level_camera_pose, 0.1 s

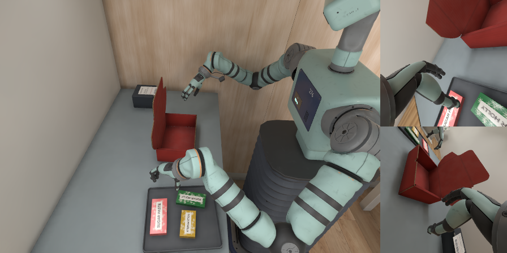R 12 594 904, -34 94 3, -63 -21 -75, 65, tips 13 0 104, 18 78 105, 3 78 105. L -67 630 436, -11 99 -2, 89 9 -45, 67, tips 13 1 105, 18 -79 106, 4 -79 106. Base. Camera 720, 1 66 75, 100 -2 0
R503649476466594503437479425065t500500500i500500500m500500500 L483657359489599498589509455067t500500500i500500500m500500500 B500500500

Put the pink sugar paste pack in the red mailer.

Rt500501500 L480660350494600498598505479067
